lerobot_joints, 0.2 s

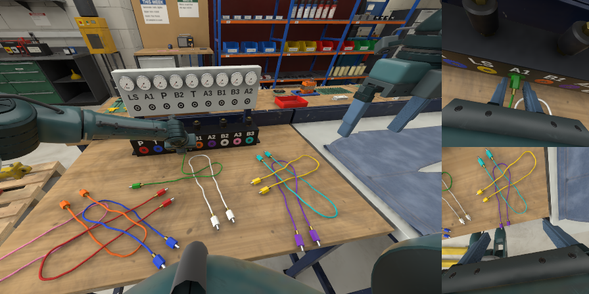R joints -3 115 31 113 -56 102 -145, 324 -355 296, 0 0 -100, 0 -100 0, 110. L joints 102 15 -123 82 64 -50 84, 629 69 44, 61 -1 -80, -1 -100 1, 32. Torso joints 337. Base. Camera 114 -13 455, 77 -11 -63, -15 -99 0
{"right_j1.pos": -3.4, "right_j2.pos": 114.6, "right_j3.pos": 30.8, "right_j4.pos": 113.3, "right_j5.pos": -56.1, "right_j6.pos": 102.4, "right_j7.pos": -145.3, "right_grip.pos": 100, "left_j1.pos": 101.5, "left_j2.pos": 15.1, "left_j3.pos": -123.1, "left_j4.pos": 82.1, "left_j5.pos": 64.4, "left_j6.pos": -49.5, "left_j7.pos": 83.9, "left_grip.pos": 29, "t1.pos": 336.6, "forward.pos": 0.0, "left.pos": 0.0, "turn_left.pos": 0.0}

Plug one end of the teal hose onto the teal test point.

{"right_j1.pos": -3.4, "right_j2.pos": 114.5, "right_j3.pos": 30.8, "right_j4.pos": 113.4, "right_j5.pos": -56.1, "right_j6.pos": 102.5, "right_j7.pos": -145.2, "right_grip.pos": 100, "left_j1.pos": 102.9, "left_j2.pos": 15.9, "left_j3.pos": -123.2, "left_j4.pos": 84.4, "left_j5.pos": 64.4, "left_j6.pos": -50.3, "left_j7.pos": 84.9, "left_grip.pos": 29, "t1.pos": 336.7, "forward.pos": 0.1, "left.pos": 0.0, "turn_left.pos": 0.0}
